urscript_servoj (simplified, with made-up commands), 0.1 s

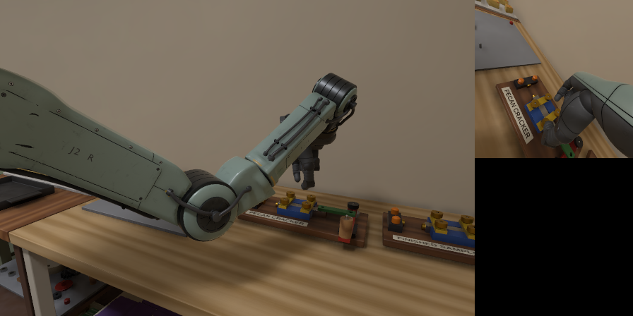R joints 34 48 79 34 -105 -47, 697 -269 117, 0 0 -100, 87 49 0, 36, tips 21 19 137, 20 97 144, 7 52 89, -13 48 80. Torso joints 538. Base. Camera -17 -432 362, 87 43 -24, 44 -90 0
servoj([0.5882, 0.8418, 1.3779, 0.5884, -1.8384, -0.8243])
rq_move(175)
set_thumb([0.021, 0.019, 0.137])
set_index([0.020, 0.097, 0.144])
set_middle([0.007, 0.052, 0.089])
set_ring([-0.013, 0.048, 0.080])
set_torso([0.538])
set_base([0.000, 0.000, 0.0000])

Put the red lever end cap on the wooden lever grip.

servoj([0.5033, 0.8397, 1.3799, 0.5550, -1.7983, -0.7653])
rq_move(192)
set_thumb([0.022, 0.024, 0.129])
set_index([0.022, 0.088, 0.130])
set_middle([0.007, 0.052, 0.090])
set_ring([-0.013, 0.048, 0.079])
set_base([0.000, 0.000, 0.0001])
